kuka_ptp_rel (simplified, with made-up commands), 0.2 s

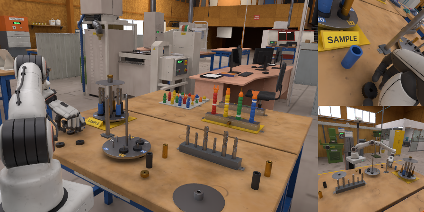R joints -40 61 54 -65 102 93, 661 344 3, 0 0 -100, 25 -97 0, 28, tips 24 32 154, 24 101 156, 9 62 105, -14 57 94, -30 56 85. Torso joints 496. Base. Camera -402 -498 539, 91 30 -28, 32 -95 3

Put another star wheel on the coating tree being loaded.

PTP_REL {A1 0.02, A2 0.48, A3 -0.26, A4 0.10, A5 -0.27, A6 0.23}
GRIP(27.9)
